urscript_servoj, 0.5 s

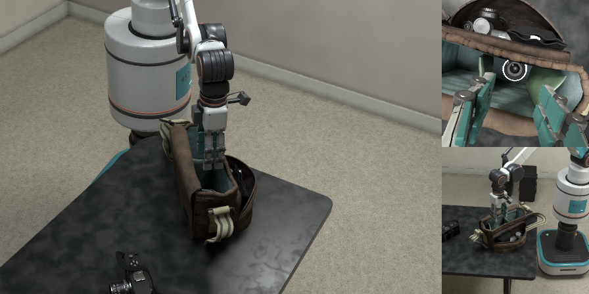R joints 53 43 122 0 90 92, 456 -572 204, -1 1 -100, 57 -82 -1, 58. Torso joints 88. Camera 889 -1733 1204, -26 74 -62, 93 37 5
servoj([0.9313, 0.7545, 2.1207, -0.0025, 1.5779, 1.5996])
rq_move(132)
set_torso([0.088])

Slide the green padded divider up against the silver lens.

servoj([0.9316, 0.8432, 1.9502, -0.0001, 1.6366, 1.9186])
